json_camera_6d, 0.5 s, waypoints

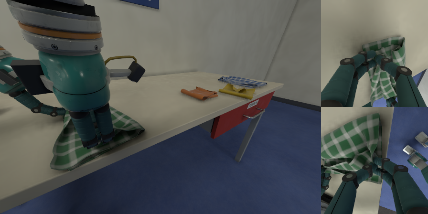R -118 50 200, -19 76 62, 58 59 -56, 0, tips 0 -2 145, 12 5 148, -12 3 146. L -289 5 319, 40 68 61, 76 -62 20, 0, tips 0 11 146, 12 -5 147, -12 -3 147. Base. Head 0 26. Camera 977, 0 -90 -44
{"right": {"position": [-0.118, 0.050, 0.200], "rotation": [0.792, -0.257, 0.555, 0.582, 0.593, -0.556], "gripper": 0.000, "thumb": [0.000, -0.002, 0.145], "index": [0.012, 0.005, 0.148], "middle": [-0.012, 0.003, 0.146]}, "left": {"position": [-0.289, 0.005, 0.319], "rotation": [-0.518, -0.382, 0.766, 0.755, -0.624, 0.199], "gripper": 0.000, "thumb": [0.000, 0.011, 0.146], "index": [0.012, -0.005, 0.147], "middle": [-0.012, -0.003, 0.147]}, "base": [0.000, 0.000, 0.000], "head": [0.000, 0.451]}

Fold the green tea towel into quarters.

{"right": {"position": [-0.120, 0.051, 0.205], "rotation": [0.789, -0.262, 0.555, 0.589, 0.581, -0.562], "gripper": 0.000, "thumb": [0.000, 0.009, 0.140], "index": [0.012, -0.003, 0.143], "middle": [-0.012, -0.004, 0.143]}, "left": {"position": [-0.289, 0.005, 0.319], "rotation": [-0.518, -0.382, 0.765, 0.755, -0.624, 0.199], "gripper": 0.000, "thumb": [0.000, -0.002, 0.141], "index": [0.012, 0.003, 0.143], "middle": [-0.012, 0.007, 0.143]}, "base": [0.000, 0.000, 0.000], "head": [0.000, 0.451]}
